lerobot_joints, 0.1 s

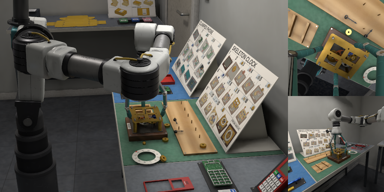R joints 93 45 -83 116 -90 96 -15, 433 -110 72, -1 0 -100, -7 -100 0, 110, tips 0 -50 199, 59 33 199, -58 33 199. Torso joints 260. Camera 180 -1413 683, 17 91 -38, 98 -19 -1
{"j1.pos": 93.1, "j2.pos": 44.9, "j3.pos": -82.5, "j4.pos": 116.3, "j5.pos": -90.1, "j6.pos": 96.0, "j7.pos": -14.7, "grip.pos": 63, "thumb_x.pos": 0.0, "thumb_y.pos": -49.6, "thumb_z.pos": 199.3, "index_x.pos": 58.6, "index_y.pos": 33.4, "index_z.pos": 199.3, "middle_x.pos": -58.1, "middle_y.pos": 33.2, "middle_z.pos": 199.3, "t1.pos": 260.0}

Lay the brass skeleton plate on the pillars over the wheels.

{"j1.pos": 93.1, "j2.pos": 44.8, "j3.pos": -82.6, "j4.pos": 116.4, "j5.pos": -90.1, "j6.pos": 96.0, "j7.pos": -14.5, "grip.pos": 56, "thumb_x.pos": 0.5, "thumb_y.pos": -49.6, "thumb_z.pos": 199.3, "index_x.pos": 54.5, "index_y.pos": 32.9, "index_z.pos": 199.8, "middle_x.pos": -53.7, "middle_y.pos": 32.5, "middle_z.pos": 199.8, "t1.pos": 260.1}
